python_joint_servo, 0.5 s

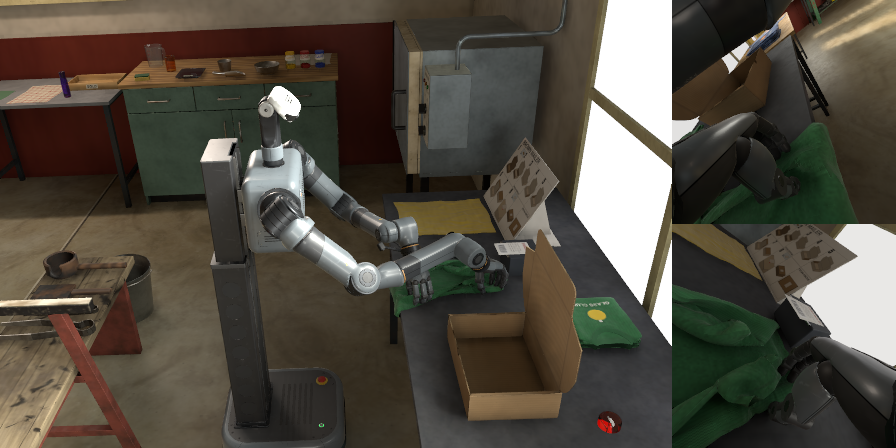R joints 43 19 -30 67 43 -54 -14, 725 -82 19, 11 2 -99, 75 66 9, 40, tips 17 19 123, 26 75 125, 6 75 125, -15 75 121. L joints 35 18 -55 103 40 -66 -2, 476 -118 17, 1 0 -100, -33 94 0, 37, tips 17 -20 124, 26 -73 125, 6 -73 124, -15 -73 121. Torso joints 633. Base. Camera 245 -1768 1210, -1 88 -48, 100 -2 -4
right.servo_j([0.759, 0.323, -0.516, 1.163, 0.748, -0.949, -0.240])
right.gripper.move(0.040)
right.move_thumb(0.017, 0.019, 0.123)
right.move_index(0.026, 0.075, 0.125)
right.move_middle(0.006, 0.075, 0.125)
right.move_ring(-0.015, 0.075, 0.121)
left.servo_j([0.606, 0.318, -0.955, 1.791, 0.704, -1.159, -0.031])
left.gripper.move(0.037)
left.move_thumb(0.017, -0.020, 0.124)
left.move_index(0.026, -0.073, 0.125)
left.move_middle(0.006, -0.073, 0.124)
left.move_ring(-0.015, -0.073, 0.121)
torso.move(0.633)
base.move(0.000, 0.000, 0.000)

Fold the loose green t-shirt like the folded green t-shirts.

right.servo_j([0.763, 0.358, -0.491, 1.140, 0.811, -0.971, -0.298])
right.gripper.move(0.041)
right.move_thumb(0.016, 0.018, 0.124)
right.move_middle(0.006, 0.075, 0.124)
left.servo_j([0.643, 0.244, -0.982, 1.709, 0.681, -1.142, -0.009])
left.gripper.move(0.036)
left.move_thumb(0.018, -0.021, 0.124)
